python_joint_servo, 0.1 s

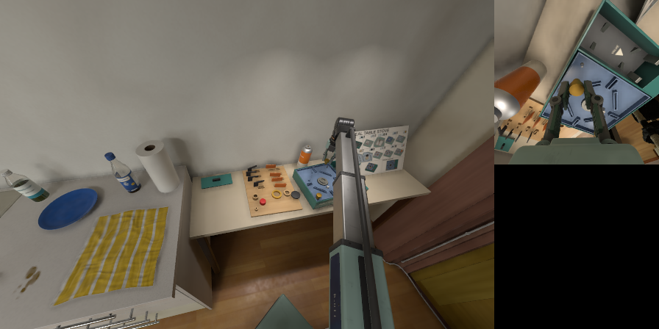R joints -29 95 221 221 0 -95 -157, 835 437 137, 0 0 -100, 11 -99 0, 25. Torso joints 596. Base. Camera 10 230 789, 48 53 -70, 74 -67 0
arm.servo_j([-0.507, 1.658, 0.221, 0.221, 0.003, -1.656, -2.742])
arm.gripper.move(0.025)
torso.move(0.596)
base.move(0.000, 0.000, 0.000)

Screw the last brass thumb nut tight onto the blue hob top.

arm.servo_j([-0.490, 1.634, 0.226, 0.226, -0.005, -1.629, -2.882])
arm.gripper.move(0.001)
